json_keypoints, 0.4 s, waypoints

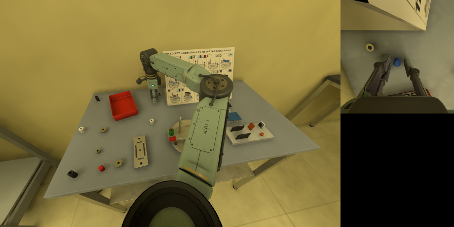R 815 119 874, 0 0 -100, -98 -20 0, 35. Base. Head 2 45. Camera 237 2 1329, 70 2 -71, 3 -100 0
{"arm": {"points": [814.5, 119.0, 994.1, 841.6, 124.4, 874.2, 787.9, 113.5, 874.0]}, "base": [0.0, 0.0, 0.000], "head": [0.031, 0.793]}

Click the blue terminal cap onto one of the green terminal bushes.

{"arm": {"points": [814.1, 119.0, 993.9, 830.0, 122.3, 874.0, 798.9, 116.0, 873.8]}, "base": [-0.1, 0.0, 0.000]}
